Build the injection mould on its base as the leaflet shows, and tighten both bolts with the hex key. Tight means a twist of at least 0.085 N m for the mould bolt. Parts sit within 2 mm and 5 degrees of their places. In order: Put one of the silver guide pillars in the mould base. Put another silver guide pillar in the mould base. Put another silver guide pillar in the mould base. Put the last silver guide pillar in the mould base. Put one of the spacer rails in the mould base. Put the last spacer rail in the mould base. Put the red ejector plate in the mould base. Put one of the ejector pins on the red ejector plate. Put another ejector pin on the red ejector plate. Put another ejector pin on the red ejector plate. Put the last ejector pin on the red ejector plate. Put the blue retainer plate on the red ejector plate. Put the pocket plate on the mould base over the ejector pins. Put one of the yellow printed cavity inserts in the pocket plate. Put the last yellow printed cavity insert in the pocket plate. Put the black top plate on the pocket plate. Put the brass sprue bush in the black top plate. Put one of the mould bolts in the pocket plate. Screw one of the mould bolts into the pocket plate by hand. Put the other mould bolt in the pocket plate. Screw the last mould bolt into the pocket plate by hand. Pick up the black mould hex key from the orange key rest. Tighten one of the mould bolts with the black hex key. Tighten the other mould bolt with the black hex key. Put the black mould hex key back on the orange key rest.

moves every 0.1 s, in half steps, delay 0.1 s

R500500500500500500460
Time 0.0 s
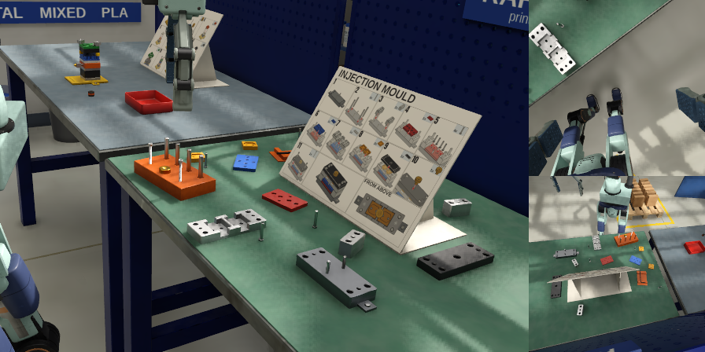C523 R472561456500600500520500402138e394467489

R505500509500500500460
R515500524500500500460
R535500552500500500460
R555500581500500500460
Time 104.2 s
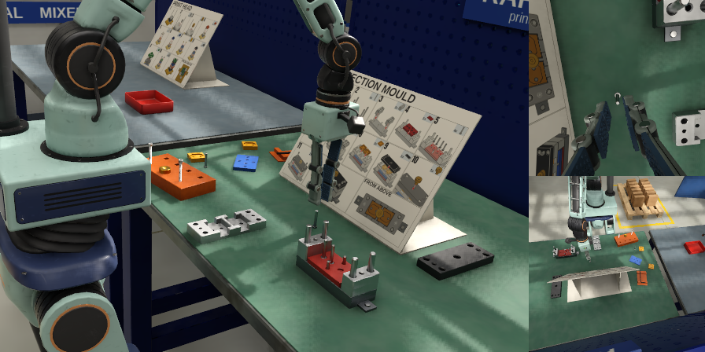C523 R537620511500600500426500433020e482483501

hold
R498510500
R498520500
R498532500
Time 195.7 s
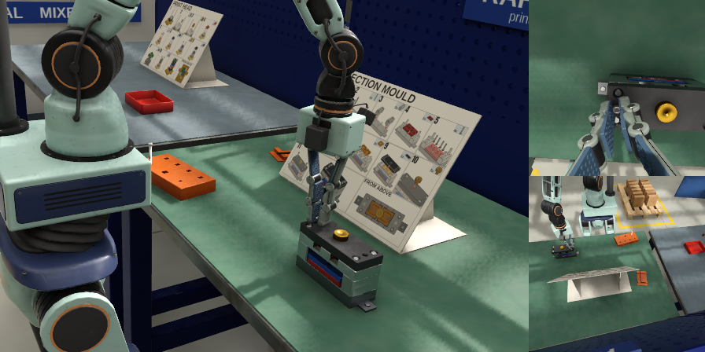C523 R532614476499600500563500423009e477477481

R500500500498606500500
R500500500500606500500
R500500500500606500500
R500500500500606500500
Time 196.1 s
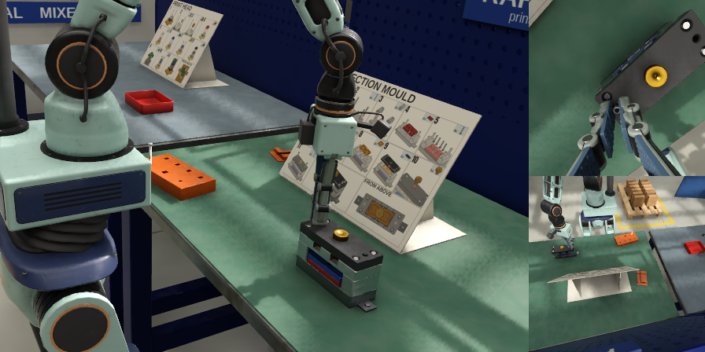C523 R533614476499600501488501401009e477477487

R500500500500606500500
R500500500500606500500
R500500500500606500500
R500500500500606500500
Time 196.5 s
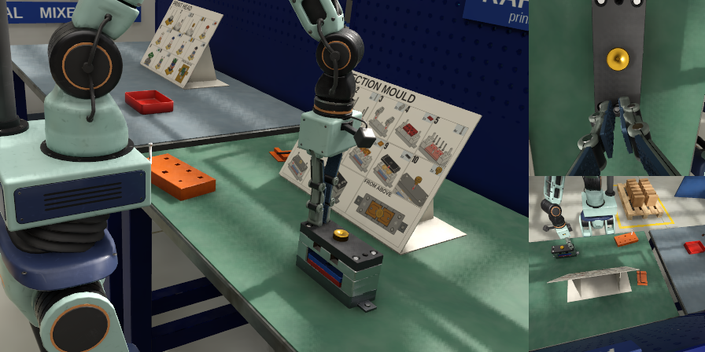C523 R533614476500600501420501440009e477478493

R500500500500606500500
R500500500500606500500
R500500500500608500500
R500500500498608500500
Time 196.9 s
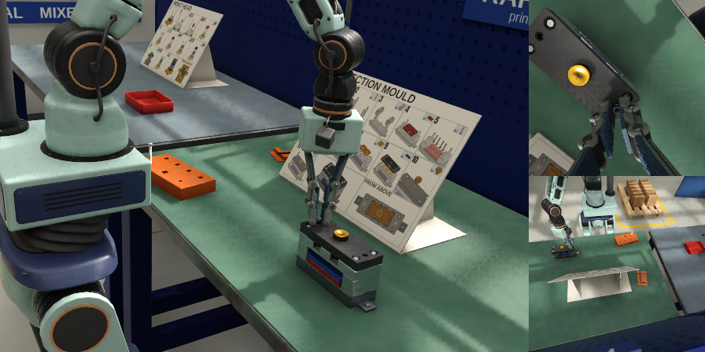C523 R532614476501600501401500516009e477480500

R500500500498606500500
R500500500498606498500
R502500500500574498500
R502500498500530498510
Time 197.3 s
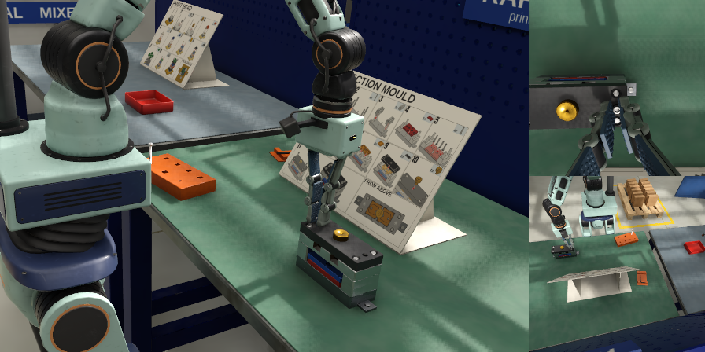C523 R532614476501600500441501580009e477483508

R502500498500474500508
R502500500500426500500
R498502500500400500500
R498502500500394500500
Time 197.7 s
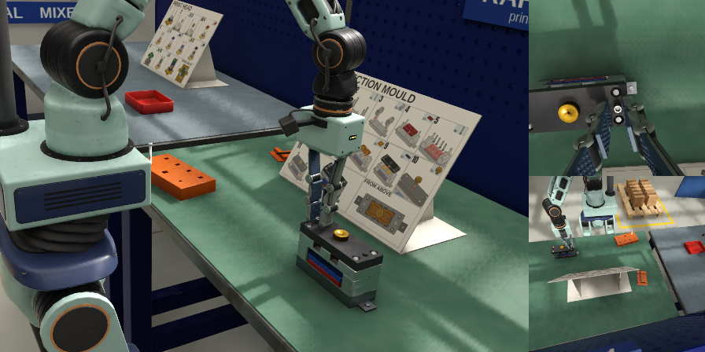C523 R533614476501600500420501560017e477481503

R500502500500392500500
R502502498502392500500
R500502498502394500500
R500502500500394500500
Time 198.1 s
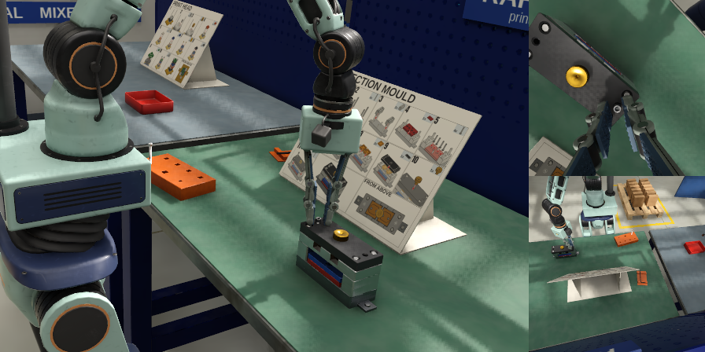C523 R533614476501600501402501482017e477478495

R500502500500394500500
R502502500500392502500
R502502500502394502500
R500502502502396500500
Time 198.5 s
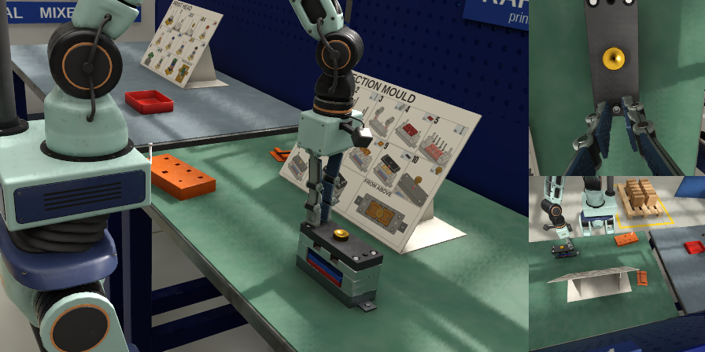C523 R532614476499600500444500417017e477477488

R500502502502394500500
R502502502500392500500
R502502500500392500500
R500502500500394500500
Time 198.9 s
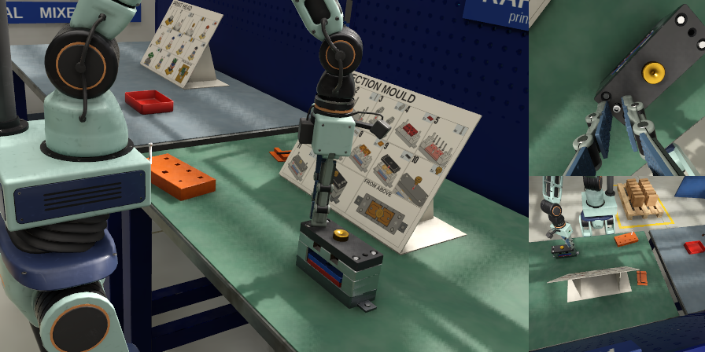C523 R533614476499600500522500403017e477477482

R500502502500394500500
R500502502500394502500
R500502500500394502500
R500502500502394500500
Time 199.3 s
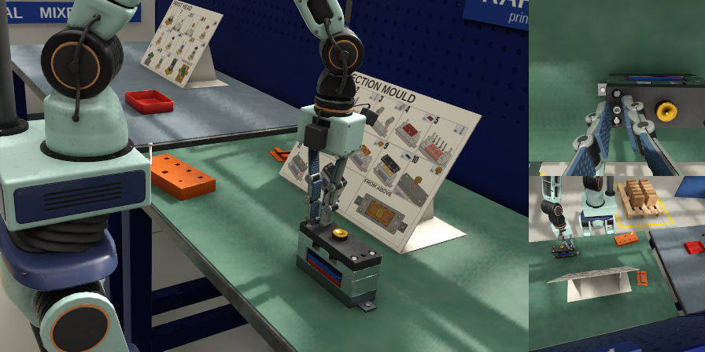C523 R533614476499600499586500448017e477477477

R498502500502394500500
R500502500500394500500e502500482
R500502502500394500500
R500502502500394500500
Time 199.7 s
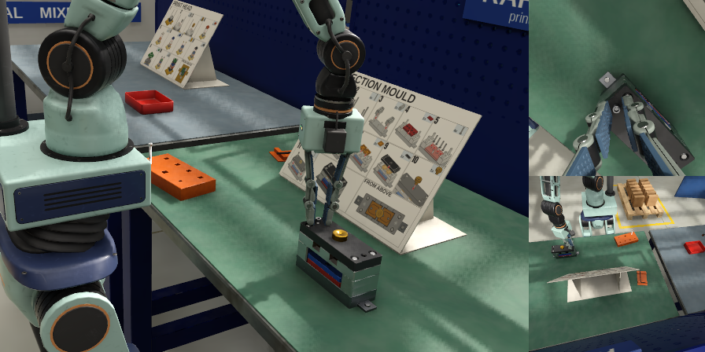C523 R533614476500600499596500527017e477476472

R498502500500394500500
R498502500500394500500
R498500500500426502500
R500498498500470502500
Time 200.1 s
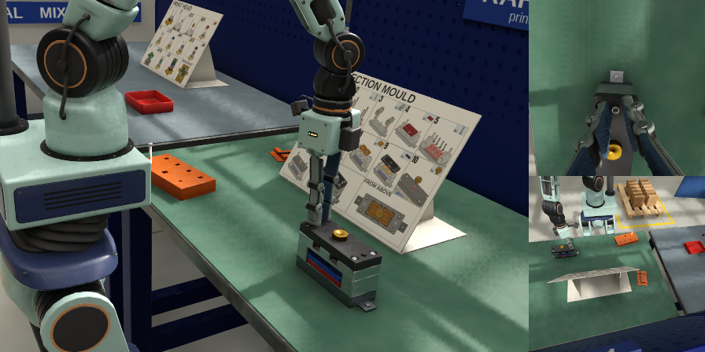C523 R532614476501600499551500586017e476477466

hold
hold
hold
R502500500500514500491
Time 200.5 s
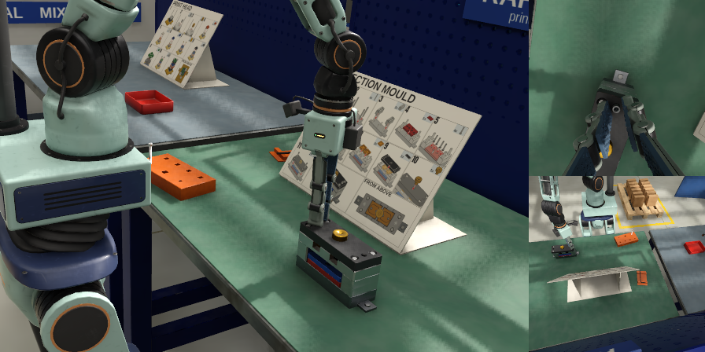C523 R532614476500600499545501589017e476477466

R500500500500554500500
R500500500500590500500
R500500502500604500500
R500500502498608500500
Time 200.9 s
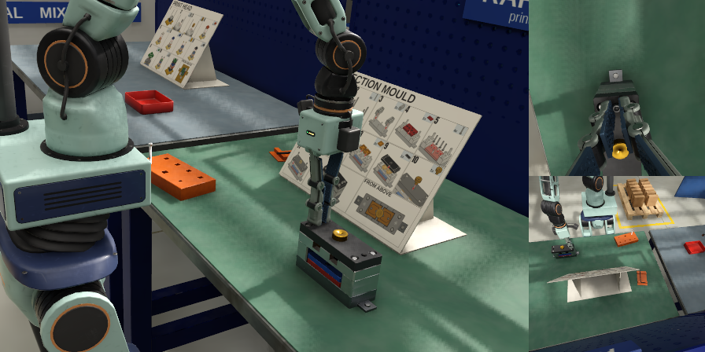C523 R532614476500600499586500550009e477476470

R500500502498606500500
R500500502500606500500
R500500500500606500500
R502500500500608500500
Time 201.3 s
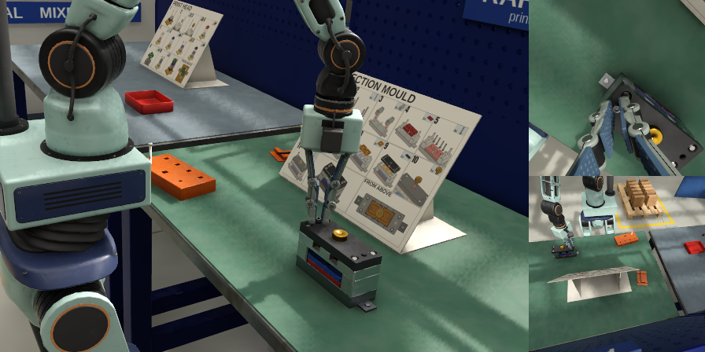C523 R532614476499600499596501473009e477476476

R500500500500608500500
R500500500500606500500
R500500500500606500500
R500498500498606500500
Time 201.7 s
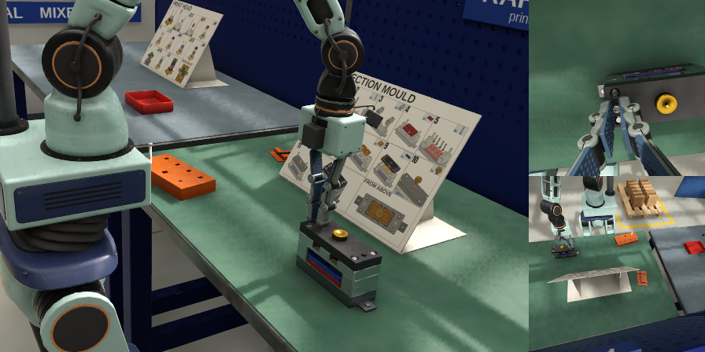C523 R532614476499600501546501411009e477476481

R500498500498604500500
R500500500500604500500
R500500500500606500500
R500500500500606500500
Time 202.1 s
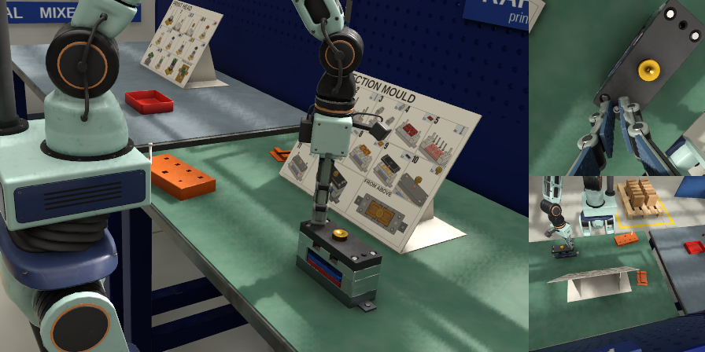C523 R533614476499600501468501405009e477477487

R500498500500606500500
R500498500500608500500
R500500500498606500500
R500500500498604500500
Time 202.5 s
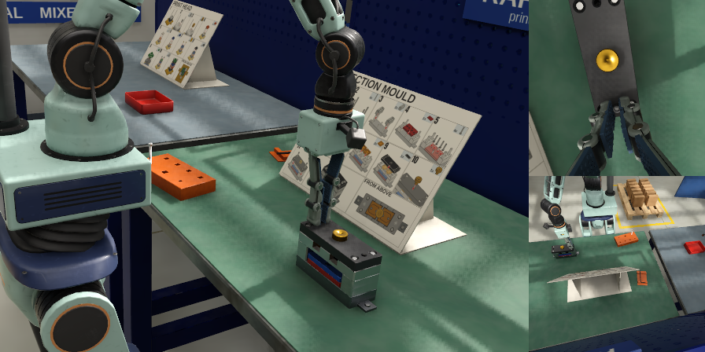C523 R532614476500600501410501457009e477478493

R500500500500606500500
R502500498500608500500
R502500498498606500500
R502498498498606500500
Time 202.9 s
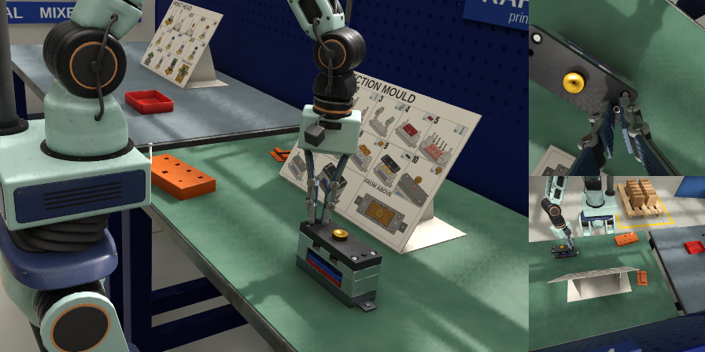C523 R532614476500600501407500536009e477480501

R502498498498606498500
R502498498498592498500
R502498498500552498500
R502498498500504500508
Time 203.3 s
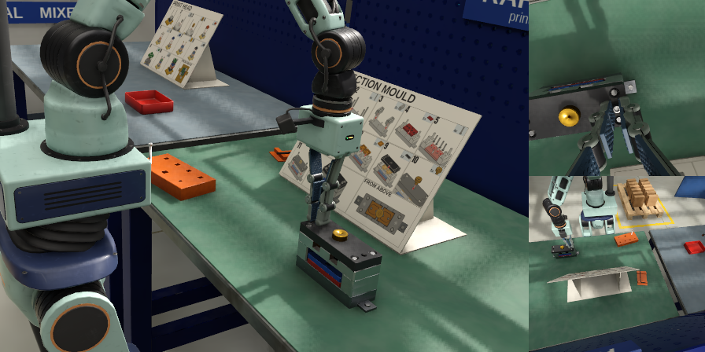C523 R532614476501600500446500584009e477482507

R502498498500448500500
R500500500500408500500
R498500500500394500500
R500500500500392500500
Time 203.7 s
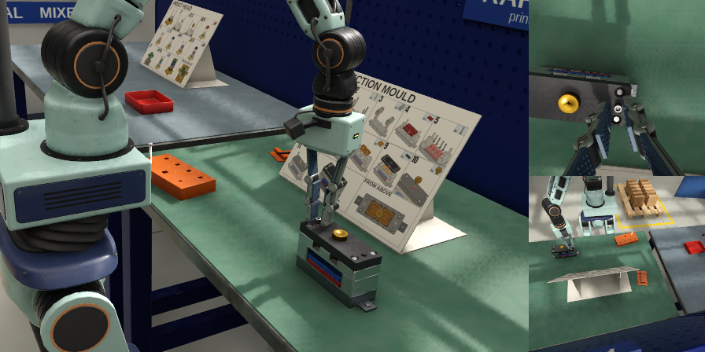C523 R533614476501600501409500542018e477480501

R500500500500394500500
R500500500500394500500
R500500500500394500500
R500500500500394500500
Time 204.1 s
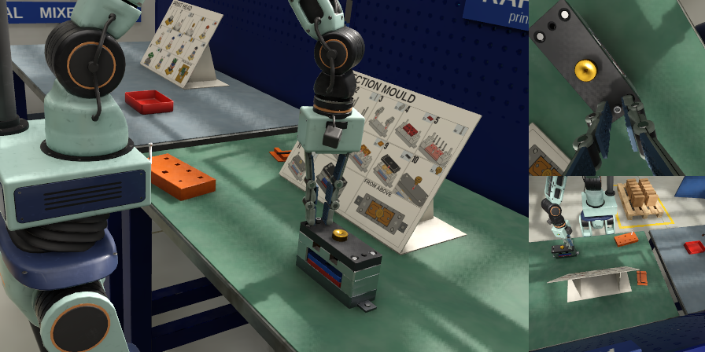C523 R533614476500600501407501464018e477478494

R500500502500392502500
R498500502500394502500
R500500500502394500500
R500500500502394500500
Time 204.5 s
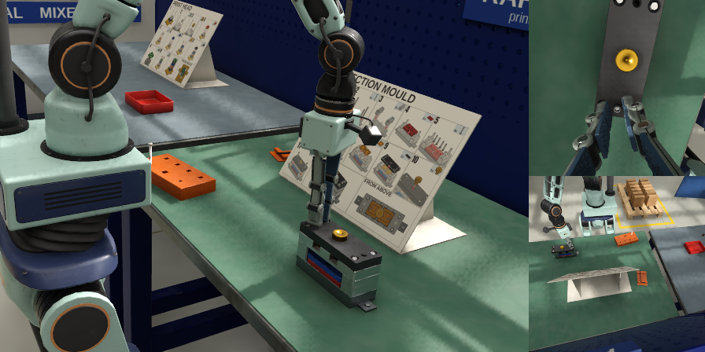C523 R533614476499600501462500407018e477477487

R500500500500394500500
R500500500500394500500
R500500500500394500500
R500500500500394500500
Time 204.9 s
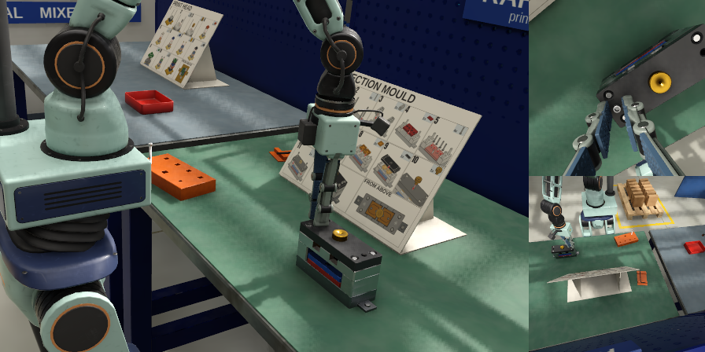C523 R532614476499600500541500409018e477476481

R500500500500394500500
R500500500500394500500
R500500500500394500500e500500482
R500500500500394502500
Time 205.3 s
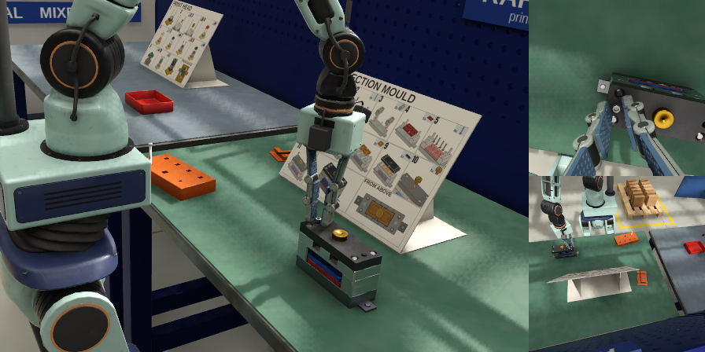C523 R533614476500600499594500467018e477476476

R500500502500394502500
R500500500502394500500
R500500500502394500500
R500500500500394500500
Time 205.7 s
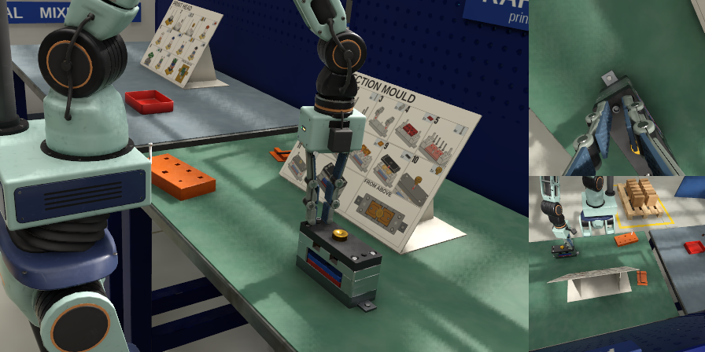C523 R533614476500600499589501545018e477476471

R500500500500394500500
R500500500500406500500
R500500500500448500500
hold
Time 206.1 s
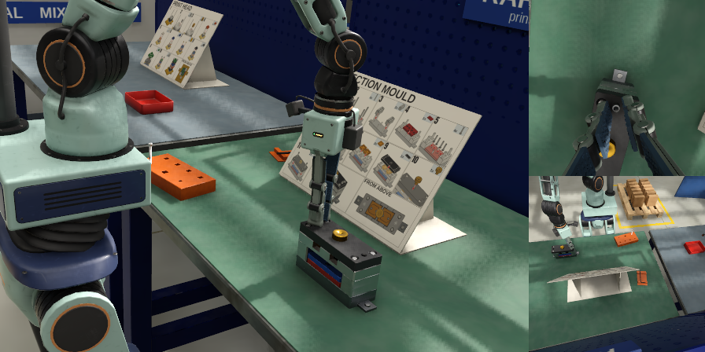C523 R533614476500600499546501589018e477477466

R500502500502498500500
hold
R500500500
hold
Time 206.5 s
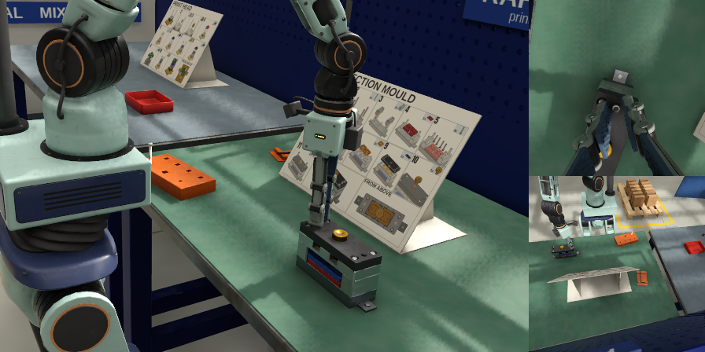C523 R533614476500600499545500589018e477477466

R500500500500514500491
R500500500498554500500
R500500500498590500500
R500500502500604500500
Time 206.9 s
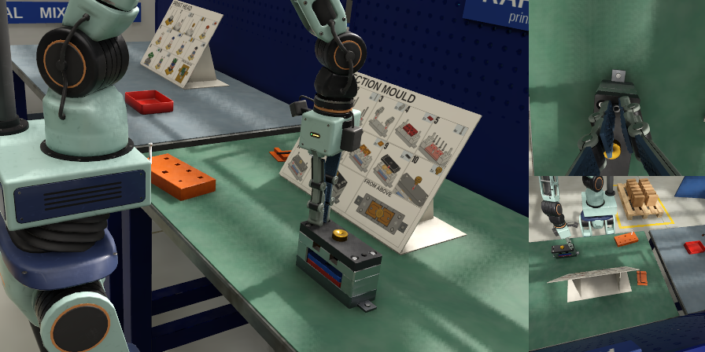C523 R533614476500600499574501567010e477477469

R500500502500606500500
R500500502500606500497
R500500502500608500500
R500500502500606500500
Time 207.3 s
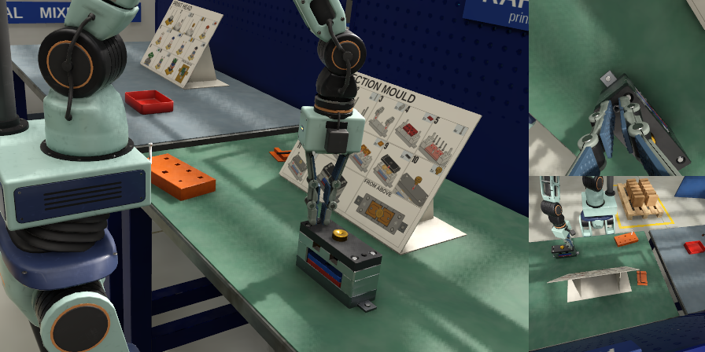C523 R532614476499600500600501492009e477476474

R500500502498606500500
R502500502498606500500
R502498502500606500500
R502498500500606500500
